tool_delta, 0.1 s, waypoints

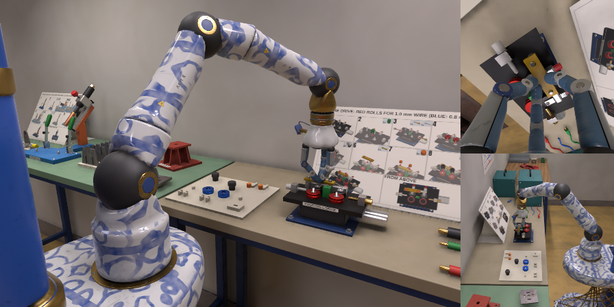R 236 292 824, 2 100 6, 100 -2 -4, 8, tips 0 -7 146, 18 11 147, -7 3 147. Base. Camera 389, 0 26 97, 100 2 0

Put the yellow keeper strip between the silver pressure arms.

R500500505500499501492t500506497i490495495m509496495 B500500500
